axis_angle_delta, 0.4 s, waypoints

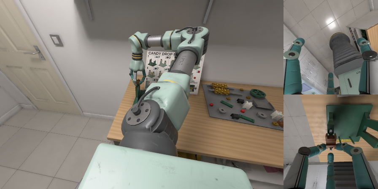R 169 -644 166, 1 15 -99, -85 52 7, 24, tips 0 -21 146, 19 11 146, -15 8 145. L 452 12 433, 0 0 -100, 0 -100 0, 142, tips 0 82 147, 71 -41 147, -71 -41 147. Base. Head -80 42. Camera 38 -86 582, 13 -73 -67, -98 -18 0

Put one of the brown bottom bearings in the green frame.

right position: 0.1 0.0 -0.8; rotation: 0.06 0.10 -0.99 0.5; gripper: 0.9; thumb: 0.0 0.4 -0.1; index: -0.4 -0.5 -0.2; middle: -0.1 0.0 -0.1
left position: 0.0 0.0 0.0
base: 0.0 0.0 0.0
head: 0.1 0.0
